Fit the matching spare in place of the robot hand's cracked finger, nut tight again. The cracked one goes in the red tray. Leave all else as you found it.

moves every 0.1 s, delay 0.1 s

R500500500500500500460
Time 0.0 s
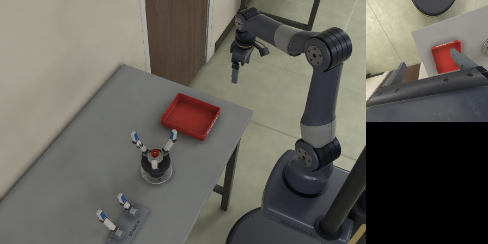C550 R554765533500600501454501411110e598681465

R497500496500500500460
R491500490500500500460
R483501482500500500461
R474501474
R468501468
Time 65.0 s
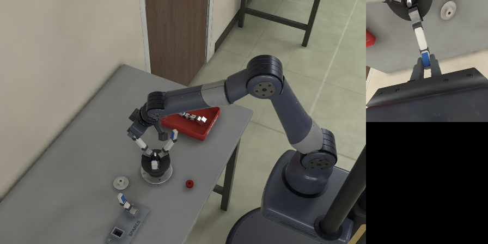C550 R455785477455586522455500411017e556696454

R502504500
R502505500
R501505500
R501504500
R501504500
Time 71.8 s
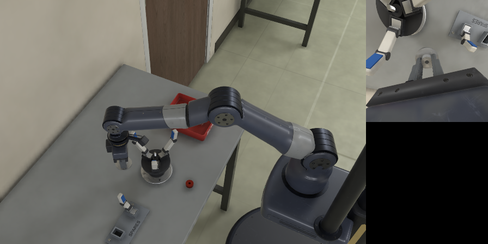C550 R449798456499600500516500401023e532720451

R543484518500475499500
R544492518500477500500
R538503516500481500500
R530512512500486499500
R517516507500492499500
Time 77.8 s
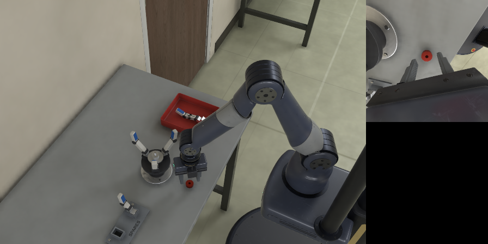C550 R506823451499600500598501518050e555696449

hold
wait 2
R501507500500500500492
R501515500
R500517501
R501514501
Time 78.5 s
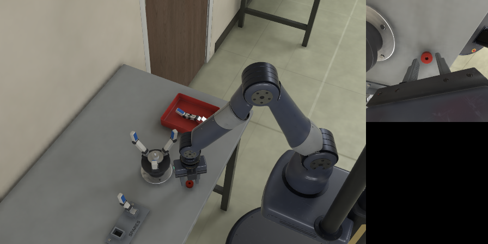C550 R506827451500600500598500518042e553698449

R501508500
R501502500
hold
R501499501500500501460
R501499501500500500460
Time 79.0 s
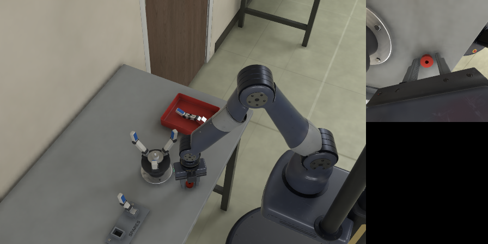C550 R506830451500600500598500518042e550700449

R501499500500500500460
hold
hold
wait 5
R500500501
hold
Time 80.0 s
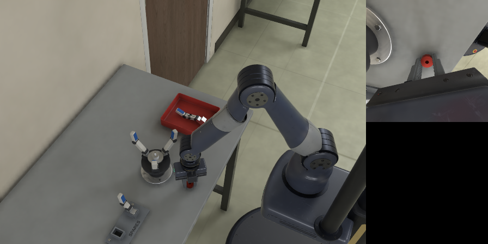C550 R506830451499600500598501518027e550700449

hold
hold
R501491500
R500480501
R496467503
R490458505499498500500
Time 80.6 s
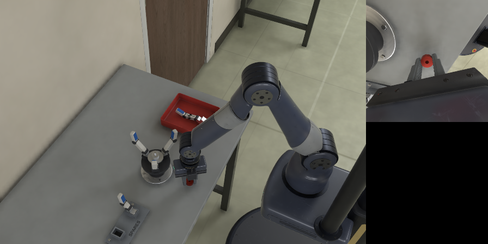C550 R505824451499600500598501518027e553697449

R483456509499489500500
R476457513500478500500
R470462515500469500500
R468469516500465500500
R466474518501464500500
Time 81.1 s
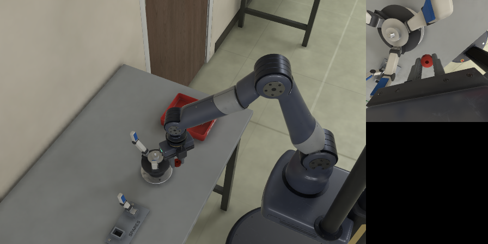C550 R493802457499600500585501553027e561692451

R465478519501464500500
R468488516500471500500
R473498514500479501500
R484508509500487501500
R494513504500493500500
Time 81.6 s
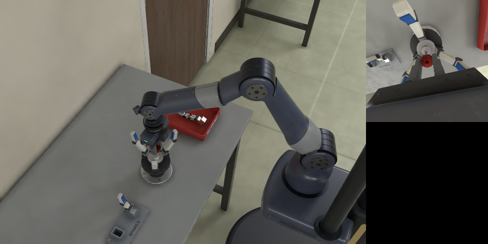C550 R475796466500600500544500590027e551700455

R499509501
R501502500500499501500
R502499500
hold
hold
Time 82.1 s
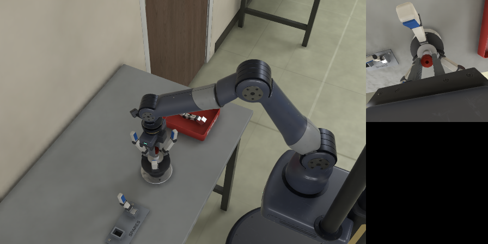C550 R475798467499600500541500591027e550701456

R501501500
R502503500
R502504500
R501504500
R501505500
R502504500
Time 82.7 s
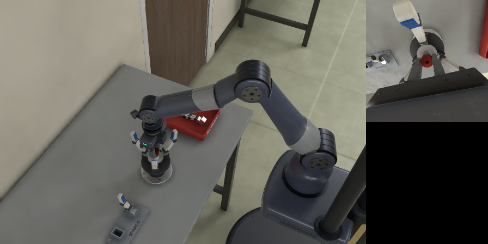C550 R475801467499600500541500591027e549702456

R502503500
R502503500
R501499500500500500500
R502499500
hold
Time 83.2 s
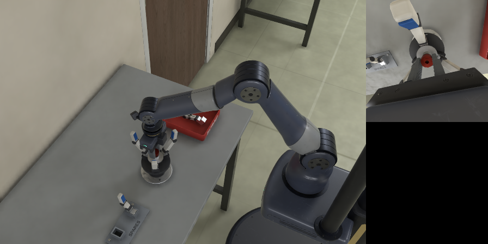C550 R475801467499600501541499591027e548702456

hold
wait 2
R502500500499523500500
R502500500499545500500
R502500500499553500500
R502500500499554500500
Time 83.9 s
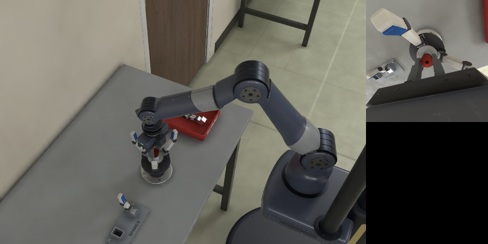C550 R475801467499600501576500565027e548702456

R502500500499554500500
R502500499499554500500
R502500499499554500500
R501500500500553501500
R501500500500554501500
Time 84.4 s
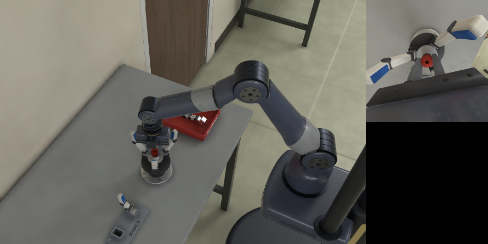C550 R475801467500600500598500479027e548702456

R501500500500554501500
R501500500500553501500
R501500500500554501500
R501500500500553500500
R501500500500553500500
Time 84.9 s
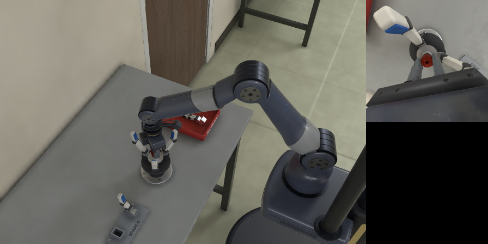C550 R475802467499600500532500405027e548702456

R501500500500553501500
R501500500500553500500
R501500500500553500500
R501500500500553500500
R501500500500553500500
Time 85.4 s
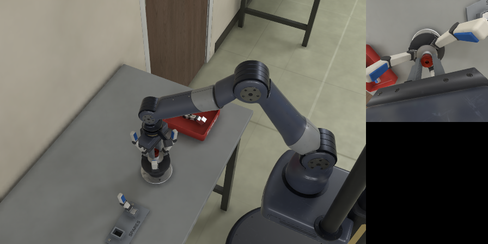C550 R475802467499600500436500423027e548702456

R501500500501554500500
R501500500500553500500
R501500500500553500500
R502500500500554500500
R502500500500553500500
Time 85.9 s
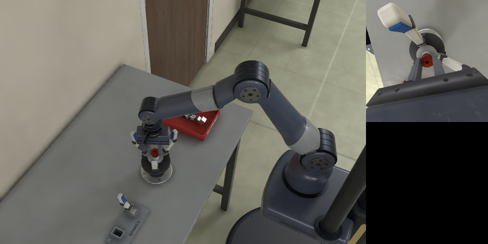C550 R475802467499600500401499514027e548702456

R502500500500553500500
R502500500500553500500
R502500500500554500500
R502500500500550500500
R502500500500531500500
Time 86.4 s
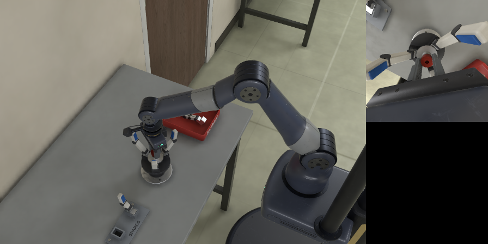C550 R475802467499600500460499592027e548702456

hold
hold
R502500500500500500500
hold
R501499500
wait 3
R501499500500500500510
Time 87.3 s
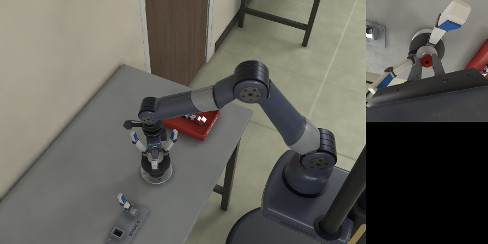C550 R475802467499600500487500599027e548702456

R501499500500500500509
hold
hold
R502499501500498500500
R502500501500482500500
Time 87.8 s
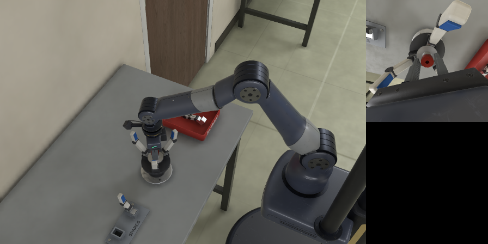C550 R475802466499600500486500599036e548702456

R502500500500461500500
R501500500500449500500
R501500500500447500500
R501500501500448500500
R501499501500448500500
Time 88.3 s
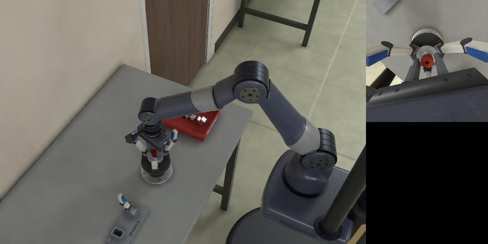C550 R475802466500600501420499560036e548702456

R501499500500447500500
R502499500500447500500
R502499500499448500500
R501499501499447500500
R501499501500448500500
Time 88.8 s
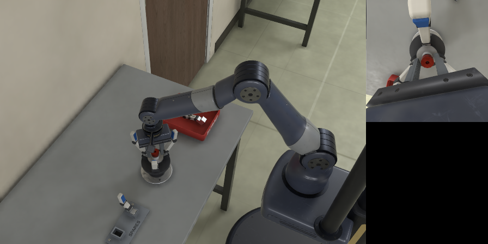C550 R475802466499600500406499465036e548702456

R501500500500447500500
R501500500500447500500
R501499500500447500500
R501499500500447500500
R501499500500447500500
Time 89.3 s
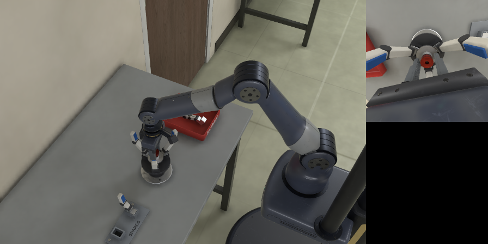C550 R475802466499600500490500400036e548702456

R501499501500447500500
R501499501500447500500
R502500500500448500500
R502500500500448500500
R501499500500448500500
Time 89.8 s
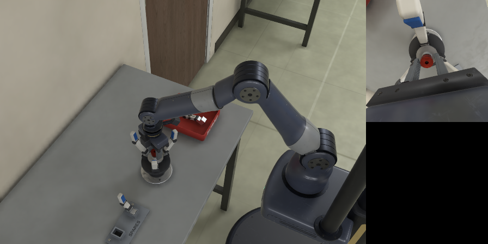C550 R475802466500600500573501431036e548702456

R501499501499448500500
R501499501499446500500
R501499500500447501500
R502499500500448501500
R502499500500449500500
